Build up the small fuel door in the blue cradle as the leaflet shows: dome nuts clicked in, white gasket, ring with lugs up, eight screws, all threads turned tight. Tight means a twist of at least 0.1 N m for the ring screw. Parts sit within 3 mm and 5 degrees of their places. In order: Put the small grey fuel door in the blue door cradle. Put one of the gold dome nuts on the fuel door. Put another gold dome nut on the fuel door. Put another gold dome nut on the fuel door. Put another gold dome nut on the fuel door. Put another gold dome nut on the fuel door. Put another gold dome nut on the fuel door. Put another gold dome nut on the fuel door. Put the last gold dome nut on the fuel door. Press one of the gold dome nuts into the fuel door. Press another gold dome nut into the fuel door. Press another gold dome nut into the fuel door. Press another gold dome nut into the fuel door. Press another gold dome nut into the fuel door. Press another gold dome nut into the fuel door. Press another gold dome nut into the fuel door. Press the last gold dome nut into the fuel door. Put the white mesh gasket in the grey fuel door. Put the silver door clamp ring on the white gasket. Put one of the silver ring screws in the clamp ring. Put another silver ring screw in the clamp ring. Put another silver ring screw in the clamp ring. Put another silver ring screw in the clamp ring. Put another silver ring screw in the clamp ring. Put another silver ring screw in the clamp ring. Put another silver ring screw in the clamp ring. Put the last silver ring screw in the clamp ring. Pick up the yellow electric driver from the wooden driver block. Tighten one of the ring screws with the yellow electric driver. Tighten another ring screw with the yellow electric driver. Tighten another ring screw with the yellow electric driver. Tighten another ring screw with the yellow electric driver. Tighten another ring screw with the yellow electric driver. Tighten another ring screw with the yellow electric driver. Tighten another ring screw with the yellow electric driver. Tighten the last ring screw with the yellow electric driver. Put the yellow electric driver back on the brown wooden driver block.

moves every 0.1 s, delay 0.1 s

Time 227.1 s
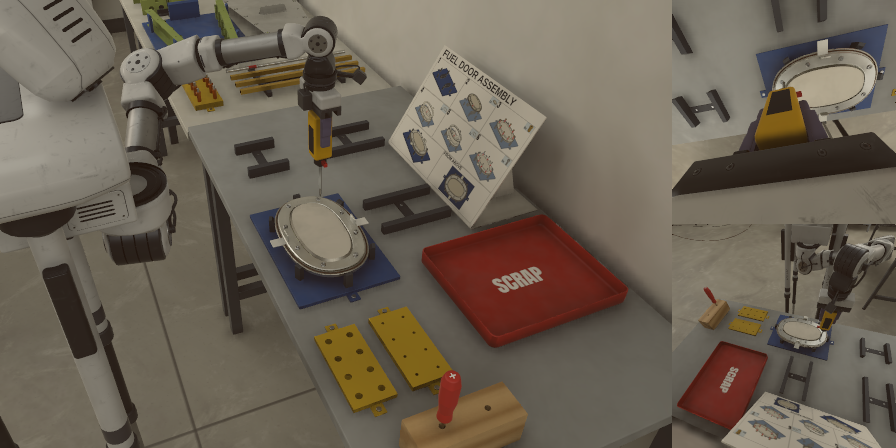C538 R491682553499600500544500410042e404644554

R528500474500502500500
R525499476
R518499483500501500500
R509499491
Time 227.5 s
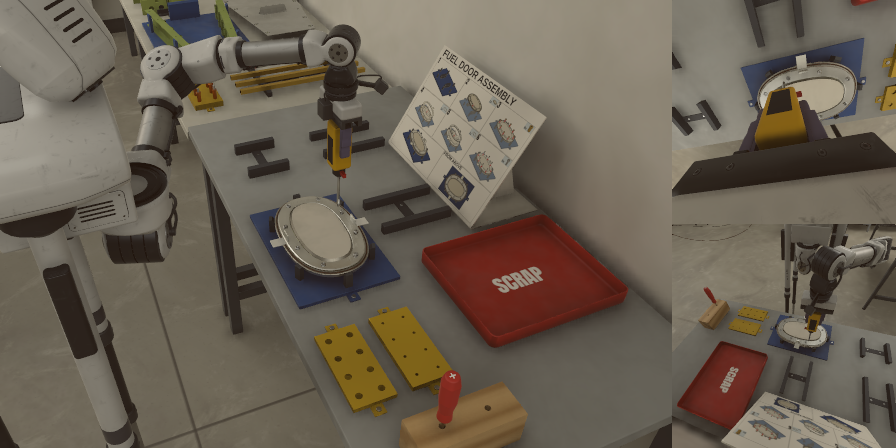C538 R501682543499600500542501409042e415642553

R503499497
hold
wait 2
R500500500
R500501500
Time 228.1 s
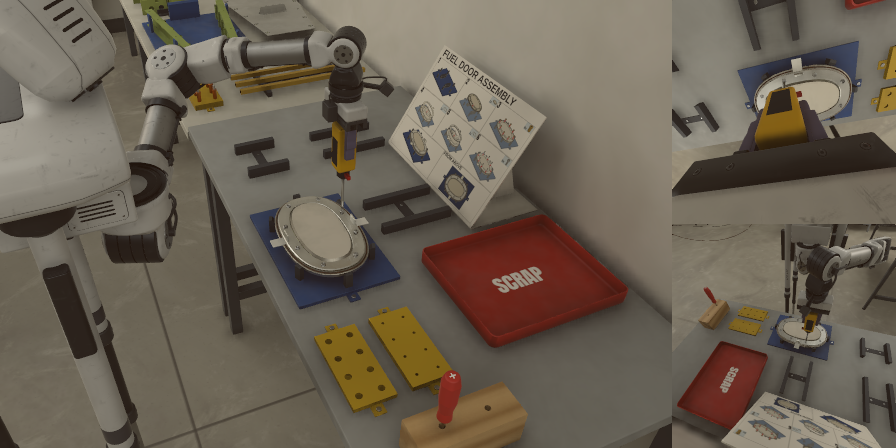C538 R502682543499600500542501409042e416642553

R500503500
R499504500
R499504500
R500504500
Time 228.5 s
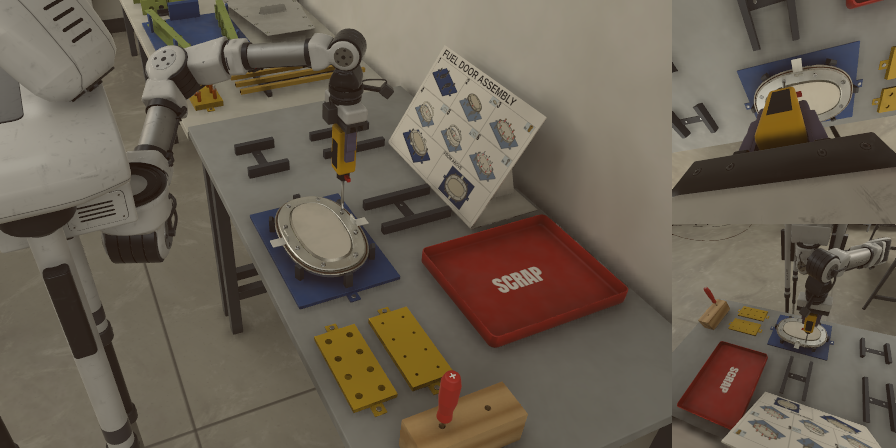C538 R502684543499600500542500409042e415643553

R500505500500501500500
hold
hold
hold
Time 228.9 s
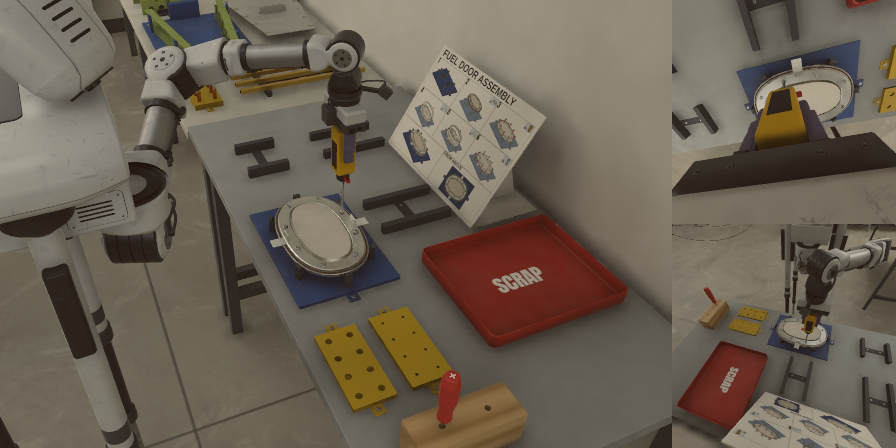C538 R502684543499600500541500409042e415643553

hold
R500504500
hold
hold
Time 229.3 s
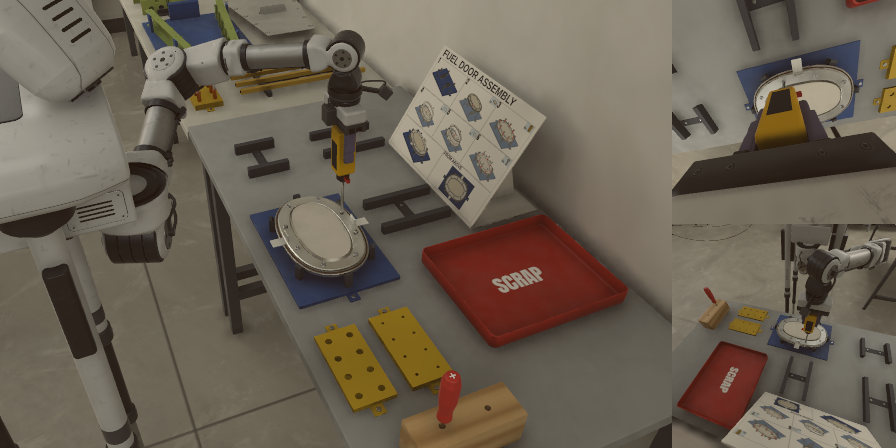C538 R502684543499600500541500409042e415643554

R500504500500501501500
hold
hold
R500504500499501500500
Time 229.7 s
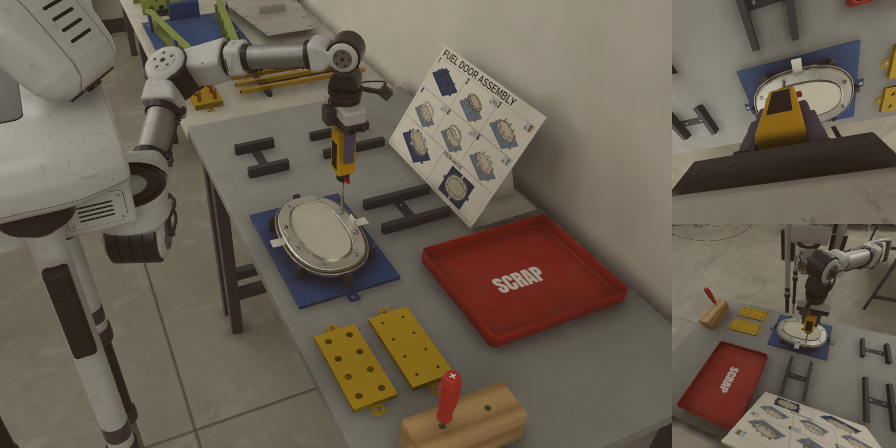C538 R502684543499600500541501409042e415643554

hold
hold
hold
hold
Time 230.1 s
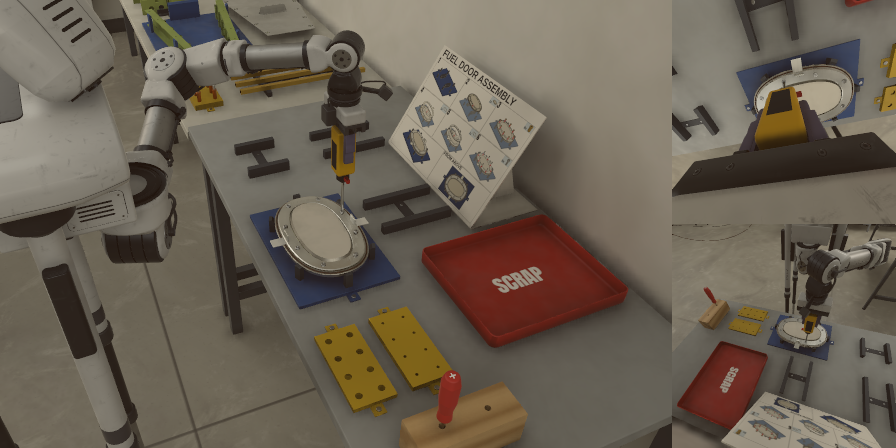C538 R502685543499600500540500408042e415644554

hold
R500504500
R500504500500501501500
hold
